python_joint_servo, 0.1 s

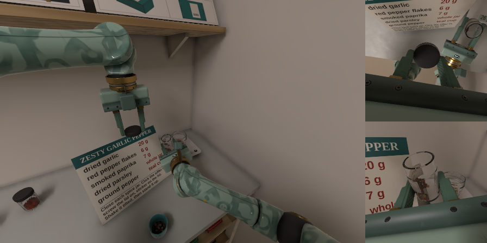R joints 51 17 -62 99 133 60 40, 632 -3 151, 96 27 -3, 26 -93 26, 42. L joints 133 19 -108 78 159 -112 111, 518 97 305, 0 0 -100, 35 -94 0, 46. Torso joints 306. Base. Camera 169 -11 510, 87 -10 -48, -12 -99 0
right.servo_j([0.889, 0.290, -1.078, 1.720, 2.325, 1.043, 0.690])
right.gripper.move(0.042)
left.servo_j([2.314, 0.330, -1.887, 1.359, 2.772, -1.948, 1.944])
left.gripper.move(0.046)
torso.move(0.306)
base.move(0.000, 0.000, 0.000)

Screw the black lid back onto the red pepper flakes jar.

right.servo_j([0.847, 0.229, -1.083, 1.830, 2.308, 1.223, 0.654])
right.gripper.move(0.033)
left.servo_j([2.307, 0.316, -1.885, 1.349, 2.764, -1.941, 1.944])
left.gripper.move(0.036)
torso.move(0.305)
